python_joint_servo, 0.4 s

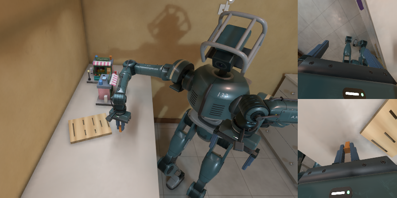R joints 60 73 -69 115 80 -86 18, 383 -337 839, -1 1 -100, 39 -92 -1, 17. L joints -26 135 51 113 132 -87 52, 359 212 1110, 0 0 -100, 0 -100 0, 110. Torso joints 343. Base. Camera 855 251 1624, -61 -51 -60, -68 73 7
right.servo_j([1.047, 1.281, -1.211, 2.016, 1.390, -1.500, 0.313])
right.gripper.move(0.017)
left.servo_j([-0.455, 2.353, 0.894, 1.978, 2.304, -1.523, 0.906])
left.gripper.move(0.110)
torso.move(0.343)
base.move(0.000, 0.000, 0.000)

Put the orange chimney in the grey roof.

right.servo_j([1.065, 1.298, -1.193, 2.030, 1.416, -1.527, 0.310])
right.gripper.move(0.010)
left.servo_j([-0.454, 2.351, 0.893, 1.980, 2.303, -1.523, 0.906])
